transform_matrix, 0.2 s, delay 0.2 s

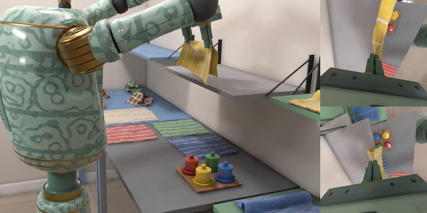R 499 -82 1290, 25 -1 -97, -97 7 -25, 2. L 512 90 1291, 26 -2 -97, -96 7 -26, 2. Base. Camera -144 -1169 1408, 38 89 -26, 92 -39 1
right matrix: -0.068 -0.966 0.251 0.499 -0.998 0.068 -0.007 -0.082 -0.010 -0.251 -0.968 1.290; gripper: 0.002
left matrix: -0.071 -0.963 0.258 0.512 -0.997 0.070 -0.015 0.090 -0.003 -0.259 -0.966 1.291; gripper: 0.002
base: 0.000 0.000 0.000

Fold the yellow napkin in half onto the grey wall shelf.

right matrix: -0.068 -0.966 0.250 0.498 -0.998 0.068 -0.007 -0.079 -0.010 -0.250 -0.968 1.290; gripper: 0.000
left matrix: -0.071 -0.963 0.260 0.511 -0.997 0.069 -0.018 0.093 0.000 -0.261 -0.965 1.291; gripper: 0.000
base: 0.008 -0.024 0.000
